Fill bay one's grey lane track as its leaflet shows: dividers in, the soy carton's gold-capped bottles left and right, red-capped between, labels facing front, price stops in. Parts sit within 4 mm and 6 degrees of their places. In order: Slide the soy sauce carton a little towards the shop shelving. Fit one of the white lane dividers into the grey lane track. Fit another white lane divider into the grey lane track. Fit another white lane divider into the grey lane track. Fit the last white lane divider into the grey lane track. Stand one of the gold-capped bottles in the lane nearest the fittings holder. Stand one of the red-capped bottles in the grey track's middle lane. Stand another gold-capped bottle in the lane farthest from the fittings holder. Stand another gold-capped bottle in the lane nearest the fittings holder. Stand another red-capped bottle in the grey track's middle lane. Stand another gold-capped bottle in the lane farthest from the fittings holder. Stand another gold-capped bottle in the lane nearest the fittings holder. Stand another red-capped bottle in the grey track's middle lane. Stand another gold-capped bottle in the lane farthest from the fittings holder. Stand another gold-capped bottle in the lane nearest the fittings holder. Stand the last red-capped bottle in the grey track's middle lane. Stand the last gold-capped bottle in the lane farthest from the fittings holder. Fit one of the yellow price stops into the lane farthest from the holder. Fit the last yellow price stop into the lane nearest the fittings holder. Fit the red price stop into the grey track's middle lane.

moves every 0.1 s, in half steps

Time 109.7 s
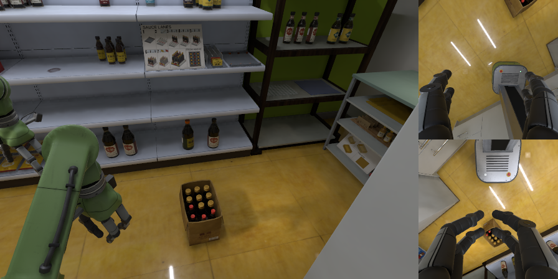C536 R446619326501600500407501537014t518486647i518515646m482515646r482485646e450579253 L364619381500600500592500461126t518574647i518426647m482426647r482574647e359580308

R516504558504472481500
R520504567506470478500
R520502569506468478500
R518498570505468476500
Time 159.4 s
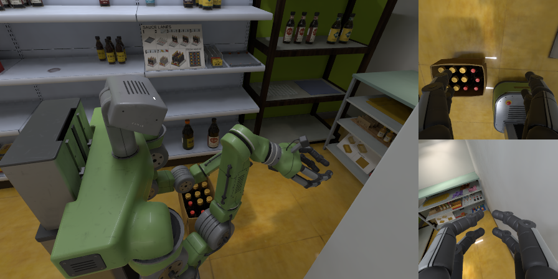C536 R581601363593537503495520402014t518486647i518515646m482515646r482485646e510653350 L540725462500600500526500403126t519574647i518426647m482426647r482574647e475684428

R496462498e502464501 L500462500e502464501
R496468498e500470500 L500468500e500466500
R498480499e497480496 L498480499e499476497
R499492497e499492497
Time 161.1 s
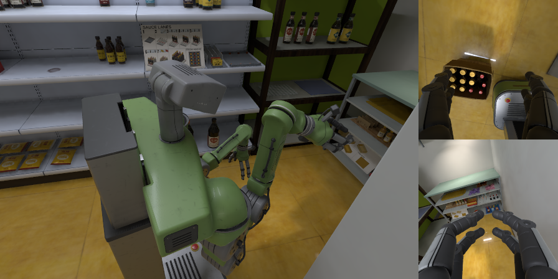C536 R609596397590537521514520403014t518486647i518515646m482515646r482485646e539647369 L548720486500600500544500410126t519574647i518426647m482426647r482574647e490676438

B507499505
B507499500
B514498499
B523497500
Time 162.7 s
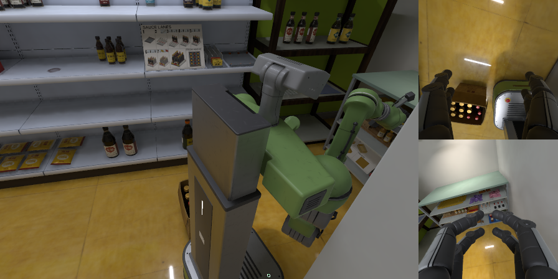C536 R678595421591537522515520403014t518486647i518515646m482515646r482485646e608647392 L618719510500600500545500410126t519574647i518426647m482426647r482574647e557676462

B557491500
B552492500
B547493500
B542494500
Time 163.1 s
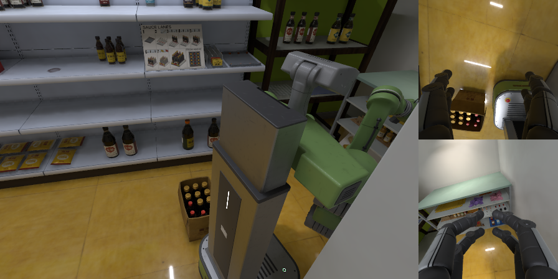C536 R699595427590537522515520403014t518486647i518515646m482515646r482485646e629647399 L639719517500600500545500410126t519574647i518426647m482426647r482574647e579676469

B536495500
B528496500
B521497500
B513498500
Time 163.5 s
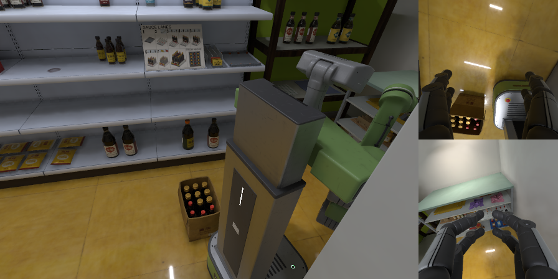C536 R710595431590537522515520403014t518486647i518515646m482515646r482485646e641647404 L650719521500600500545500410126t519574647i518426647m482426647r482574647e591676473

hold
B502499503
B504499508
B507498514
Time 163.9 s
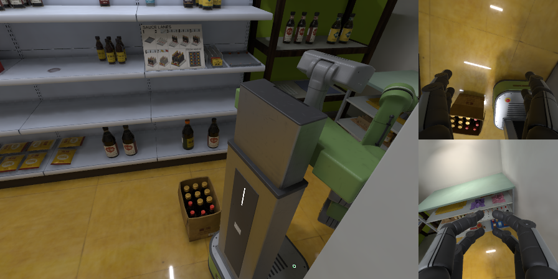C536 R710594432590536523516521403014t518486647i518515646m482515646r482485646e644647405 L649719521500600500545500411126t519574647i518426647m482426647r482574647e593676474

B511497519
B514496525
B517496530
B519496535
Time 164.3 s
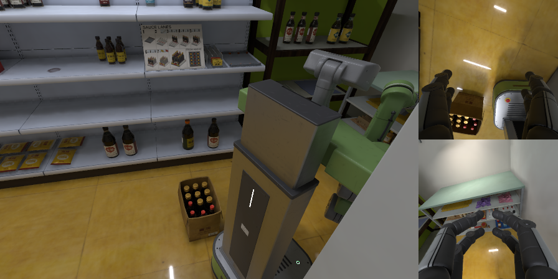C536 R714595445588537530524521405014t518486647i518515646m482515646r482485646e649647411 L646719529500600500553500415126t519574647i518426647m482426647r482574647e593676476

B522495540
B525494546
B528493550
B530493555
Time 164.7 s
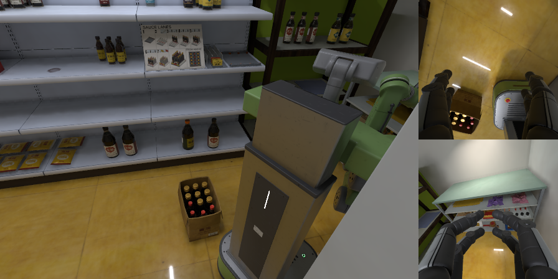C536 R717595464584537540535520409014t518486647i518515646m482515646r482485646e657647423 L640719539500600500562500422126t519574647i518426647m482426647r482574647e594676481

B533493559
B535492563
B537492567
B539491571
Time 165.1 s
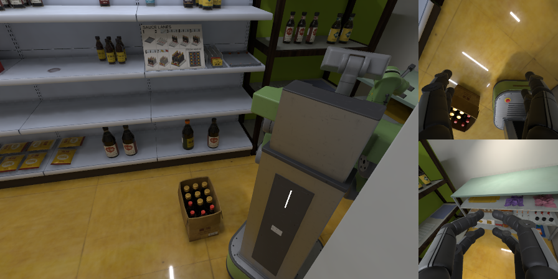C536 R717595498573537557553521418014t518486647i518515646m482515646r482485646e666647443 L626719555500600500578500437126t519574647i518426647m482426647r482574647e593676487

B541491574
B542491576
B544491579
B545491582
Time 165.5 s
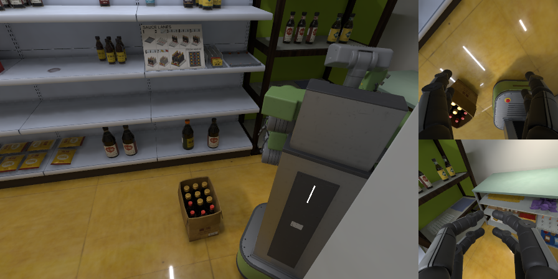C536 R711595529561537571569521430014t518486647i518515646m482515646r482485646e672647468 L610719566500600500589500454126t519574647i518426647m482426647r482574647e591676494

B546491584
B548490585
B548490586
B548490587
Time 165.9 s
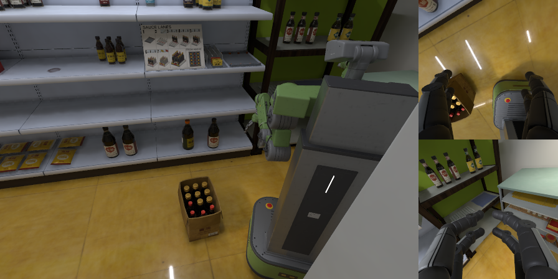C536 R694595566541537583584521450014t518486647i518515646m482515646r482485646e672647496 L587719576500600500597500477126t519574647i518426647m482426647r482574647e587676502

B549490588
B549490588
B549491588
B548491586
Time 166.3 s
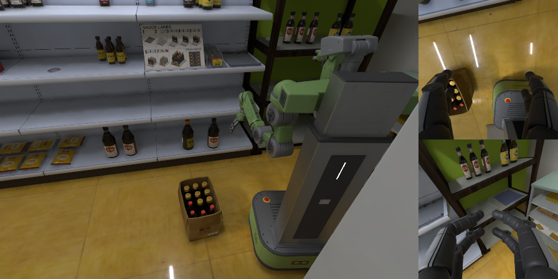C536 R664595601515537592595521476014t518486647i518515646m482515646r482485646e664647525 L558719580500600500600500507126t519574647i518426647m482426647r482574647e581676508

B548490586
B547490585
B546491583
B544491580
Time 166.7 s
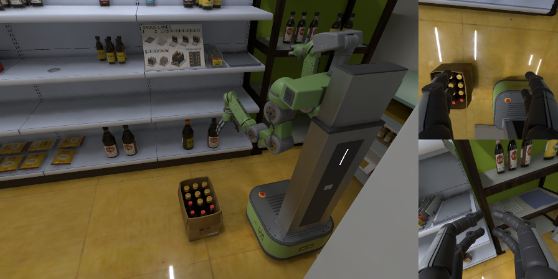C536 R635595621495537593598521498014t518486647i518515646m482515646r482485646e650647550 L537719578500600500596500528126t519574647i518426647m482426647r482574647e573676513

B543491578
B542491576
B540491572
B538492569
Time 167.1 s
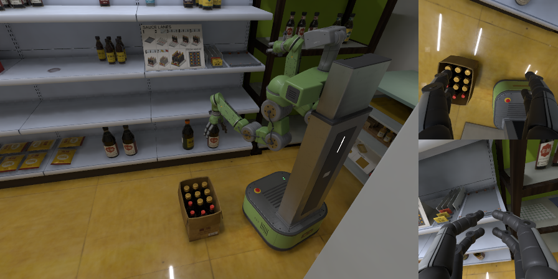C536 R602595635474537589596520520014t518486647i518515646m482515646r482485646e632647569 L516719570500600500587500549126t519574647i518426647m482426647r482574647e566676515

B536492565
B534492561
B532493557
B529494553
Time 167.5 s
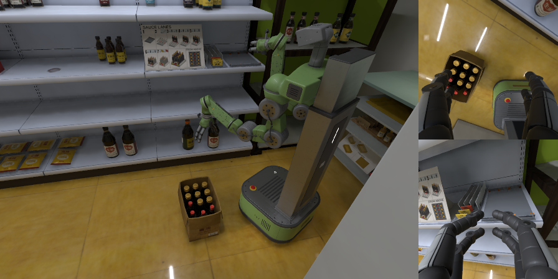C536 R570595640456537582590521539014t518486647i518515646m482515646r482485646e615647581 L498719560500600500575500566126t519574647i518426647m482426647r482574647e559676516

B526494548
B524494543
B521495538
B518495533
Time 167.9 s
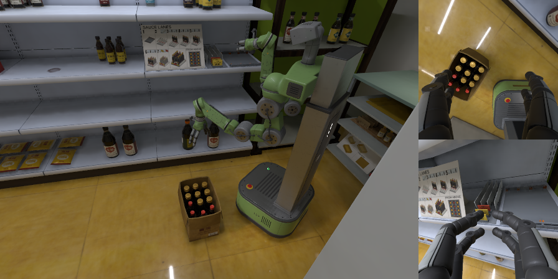C536 R550595640446537576584520550014t518486647i518515646m482515646r482485646e601647587 L489719551500600500567500575126t519574647i518426647m482426647r482574647e555676515

B515496528
B512497523
B509498517
B506498511
